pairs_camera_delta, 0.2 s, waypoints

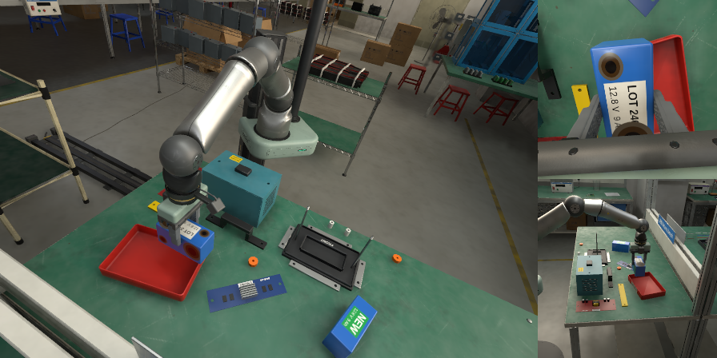R -201 125 628, -17 76 63, -42 52 -74, 56. Base. Camera 662, 17 -76 -63

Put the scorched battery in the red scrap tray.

position x=-47 y=+6 z=-3 rotation rx=-0.1 ry=+0.0 rz=+0.1 grip=-10
